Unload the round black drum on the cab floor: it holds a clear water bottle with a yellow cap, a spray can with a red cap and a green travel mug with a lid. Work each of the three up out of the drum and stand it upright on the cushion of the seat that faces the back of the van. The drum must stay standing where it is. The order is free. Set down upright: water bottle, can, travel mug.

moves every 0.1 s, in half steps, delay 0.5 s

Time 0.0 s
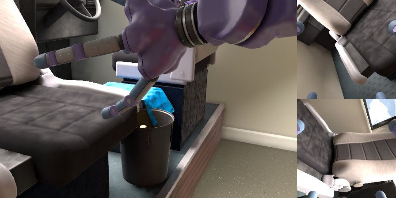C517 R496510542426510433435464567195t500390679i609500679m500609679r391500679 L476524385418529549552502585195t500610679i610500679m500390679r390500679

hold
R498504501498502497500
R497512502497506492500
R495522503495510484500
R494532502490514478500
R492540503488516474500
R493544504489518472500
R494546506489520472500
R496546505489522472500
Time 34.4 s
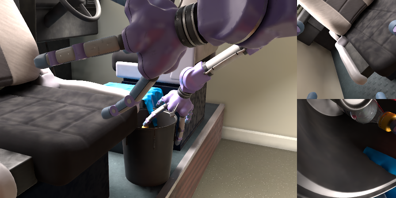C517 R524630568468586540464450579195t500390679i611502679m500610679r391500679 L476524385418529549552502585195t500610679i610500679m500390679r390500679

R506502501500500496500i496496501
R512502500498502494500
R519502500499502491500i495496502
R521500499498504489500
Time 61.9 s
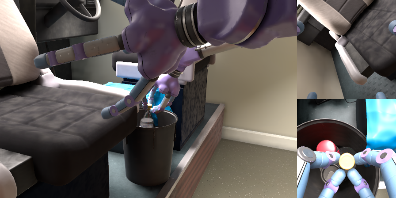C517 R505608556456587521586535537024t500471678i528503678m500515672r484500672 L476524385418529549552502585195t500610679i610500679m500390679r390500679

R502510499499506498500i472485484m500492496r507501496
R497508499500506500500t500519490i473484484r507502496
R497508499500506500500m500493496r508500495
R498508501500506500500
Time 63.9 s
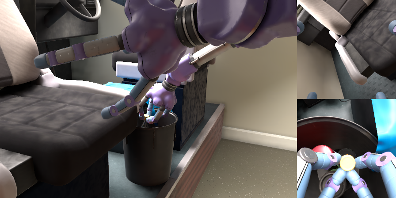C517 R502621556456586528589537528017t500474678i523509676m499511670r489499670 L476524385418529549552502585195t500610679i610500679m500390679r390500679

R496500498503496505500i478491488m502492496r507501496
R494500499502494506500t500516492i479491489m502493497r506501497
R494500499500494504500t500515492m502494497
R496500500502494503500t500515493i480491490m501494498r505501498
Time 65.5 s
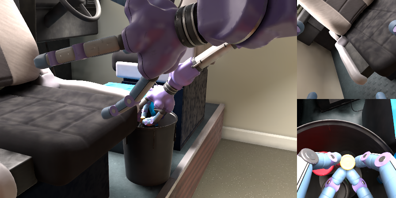C517 R497621553445580523580542542019t500474679i525508679m498512673r487499673 L476525385418529549552502585195t500610679i610500679m500390679r390500679

Rt500506497i492494497m500498499r502500499
Rt500507496i491494496m500496498r504500498
Rt500507497
hold
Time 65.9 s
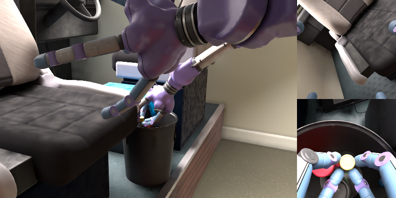C517 R496621552444580522578543546027t500473680i526507679m500519676r479500677 L476524385418529549552502585195t500610679i610500679m500390679r390500679

Rt500507497i490494496m500498499r502500499
hold
Rt500510495i488493495m500495498r505500498
R498498497498496501500t500512494i487492494m500494497r506500497
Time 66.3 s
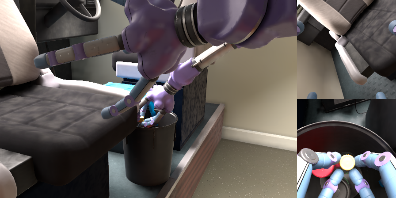C517 R496621552443580521578543546026t500473679i525507679m500519676r480500676 L476524385418529549552502585195t500610679i610500679m500390679r390500679

R497498495498494501500
R497498495500494500500
R496498493500494500500m500496498
R496498493500494500500
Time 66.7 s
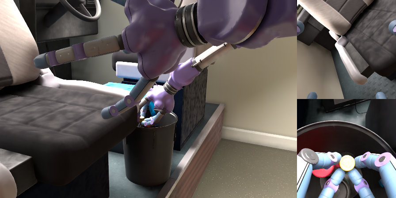C517 R496621552443580521578543546024t500473679i524509678m500517675r483500675 L476524385418529549552502585195t500610679i610500679m500390679r390500679

R497498495500494500500
R498498497498494501500
R498498497498494501500
R501498497500494500500
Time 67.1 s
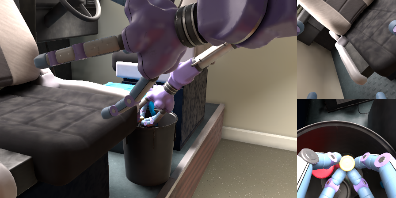C517 R496621552443580519576543549022t500474679i523509678m500515674r486500674 L476524385418529549552502585195t500610679i610500679m500390679r390500679

R501498497499492498500
R502498499499494498500i488490495r502499499
R502498499499494498500
R503500498499494498500
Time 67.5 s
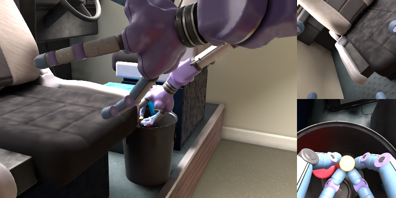C517 R495621550442580517574543552022t500474679i523509678m500515674r486500674 L476524385418529549552502585195t500610679i610500679m500390679r390500679

R503500501500494500500
R502500499500494500500
R503498498499494498500
R502498499499494498500
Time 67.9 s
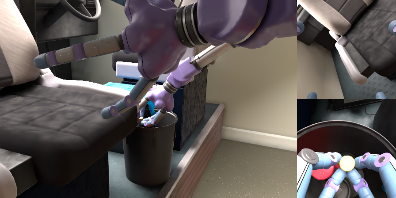C517 R495621550442580514572542555022t500474679i523509678m500515674r485500674 L476524385418529549552502585195t500610679i610500679m500390679r390500679

R503500501499494498500
R503500501499494498500
R503498501499494498500i489489495m501496498
R502498499499494498500
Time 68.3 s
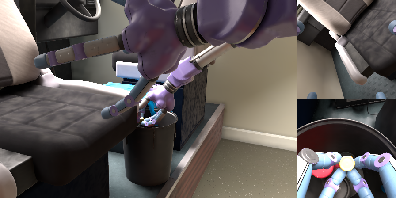C517 R496621550443581512570541558022t500474679i523509678m500515674r485500674 L476524385418529549552502585195t500610679i610500679m500390679r390500679

R503500498499494498500
R502498499499494498500
R503498501499494498500
R503500501499494498500
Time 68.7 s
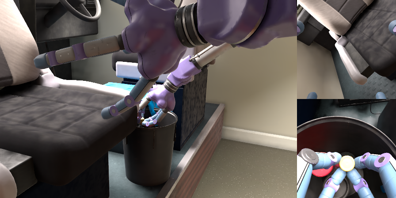C517 R497621550443582509568540561022t500474679i523509678m500515674r485500674 L476524385418529549552502585195t500610679i610500679m500390679r390500679

R503500501499494498500
R502498499499494498500i489488495
R503498498499494498500
R503500498499494498500
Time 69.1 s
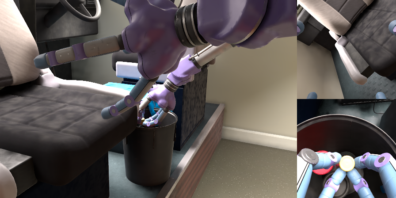C517 R497621549444583506566540564022t500474679i523509678m500515675r485500674 L476524385418529549552502585195t500610679i610500679m500390679r390500679

R504502500501494497500
R504500500501494497500
R507500496500494496500
R507500496500496496500
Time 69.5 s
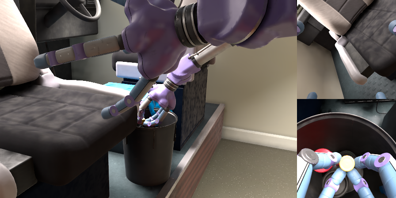C517 R498621549445584503564539567022t500474679i523509678m500515675r485500674 L476524385418529549552502585195t500610679i610500679m500390679r390500679

R505500497500496496500
R505502497498494497500
R503500498498494497500
R504500500500496496500
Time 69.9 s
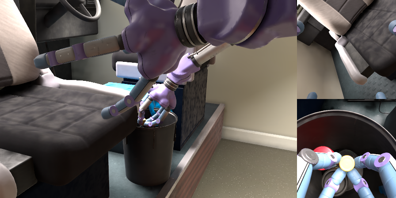C517 R498621549447585501561538569022t500474679i523508678m500515675r485500674 L476525385418529549552502585195t500610679i610500679m500390679r390500679

R506500498500496496500
R503500498501494497500t500513493i489487495r503499498
R503500498501494497500
R505500497500494496500
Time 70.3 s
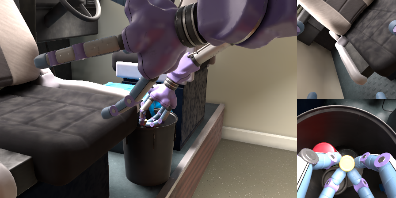C517 R500622548449586499560536572022t500474679i523508678m500515675r485500674 L476524385418529549552502585195t500610679i610500679m500390679r390500679

R505500497
R503500498498496497500
R503500498499496498500
hold
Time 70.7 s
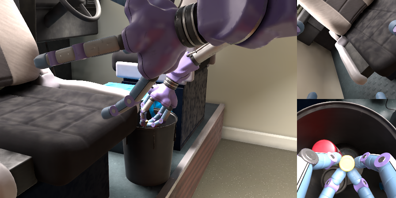C517 R501622548452587498558534574022t500474679i523508678m500515675r485500674 L476524385418529549552502585195t500610679i610500679m500390679r390500679

hold
hold
R500498500501500497500
R503498498500498496500
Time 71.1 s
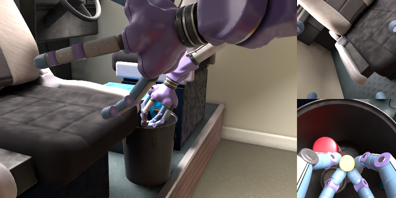C517 R502623547454589496557533575022t500474679i523508678m500515675r485499674 L476524385418529549552502585195t500610679i610500679m500390679r390500679

R502500496500498496500
R503500498500500496500
R504500495500500496500
R505498497500498496500
